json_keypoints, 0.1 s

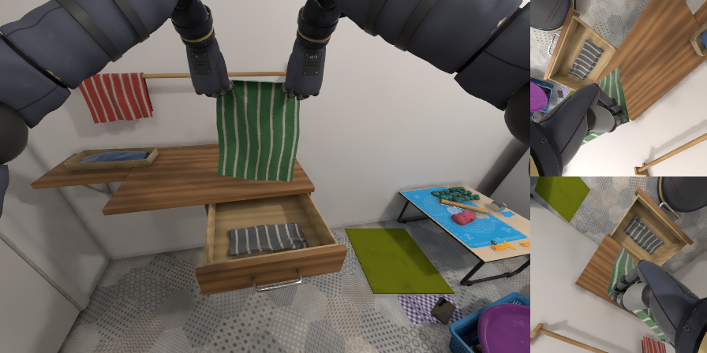R 671 -85 1143, 94 12 -33, -33 -5 -94, 0, tips 14 39 125, 21 48 125, 6 48 126, -12 47 122, -28 49 109. L 676 127 1148, 95 -7 -30, 30 -2 96, 0, tips 16 -42 125, 21 -52 126, 4 -46 125, -13 -47 122, -28 -49 109. Base. Head 0 33. Camera 139 1 1219, 84 0 -54, 0 -100 0
{"right": {"points": [558.3, -100.0, 1182.9, 673.8, -84.7, 1152.4, 667.2, -85.7, 1133.6], "thumb": [14.0, 39.3, 124.6], "index": [21.2, 48.0, 124.9], "middle": [6.4, 48.1, 126.0], "ring": [-12.3, 47.2, 122.0], "little": [-28.0, 49.3, 109.0]}, "left": {"points": [561.6, 135.0, 1183.4, 678.9, 126.5, 1157.5, 673.0, 126.8, 1138.4], "thumb": [15.6, -41.8, 124.7], "index": [21.3, -52.3, 126.2], "middle": [3.8, -46.3, 125.4], "ring": [-12.5, -47.1, 122.0], "little": [-27.8, -49.0, 109.1]}, "base": [0.0, 0.0, 0.000], "head": [0.001, 0.575]}

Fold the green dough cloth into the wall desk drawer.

{"right": {"points": [552.6, -108.7, 1176.4, 665.3, -89.2, 1138.7, 657.6, -90.7, 1120.3], "thumb": [20.0, 75.7, 105.3], "index": [18.9, 29.6, 116.1], "middle": [5.0, 37.5, 120.0], "ring": [-12.2, 47.9, 121.9], "little": [-27.9, 49.2, 109.0]}, "left": {"points": [544.9, 125.0, 1181.9, 660.8, 121.4, 1149.3, 653.8, 121.6, 1130.5], "thumb": [20.0, -77.6, 105.3], "index": [18.8, -28.8, 115.1], "middle": [5.0, -37.3, 120.1], "ring": [-12.5, -47.5, 122.0], "little": [-27.8, -48.9, 109.1]}}
